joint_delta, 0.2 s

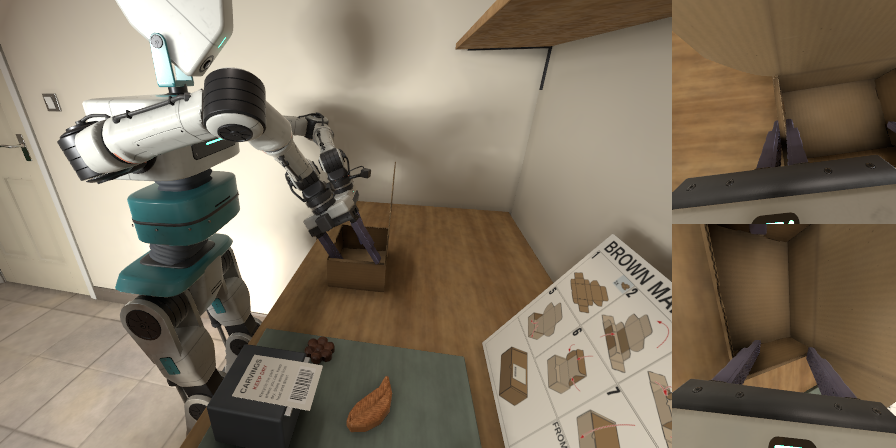R joints 108 10 -125 106 -117 63 30, 512 -46 70, 53 -6 -85, 82 -21 53, 86. L joints 81 41 -97 111 57 -73 -105, 501 152 40, 37 -1 -93, -2 -100 1, 9. Torso joints 392. Base. Camera 580 -744 493, -17 90 -41, 98 18 -1

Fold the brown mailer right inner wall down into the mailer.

R513517500500540505452499 L500513499501499502492497
